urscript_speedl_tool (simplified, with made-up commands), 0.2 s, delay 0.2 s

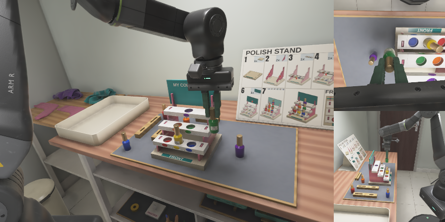R 88 254 505, 1 100 0, -91 1 42, 15. Base. Camera 436, -7 41 91, 99 16 0

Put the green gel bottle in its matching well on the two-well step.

speedl(in_tool([-0.056, 0.185, 0.019, -0.05, 0.01, 0.79]), a=5)
rq_move(255)
set_base([0.000, 0.000, 0.00])
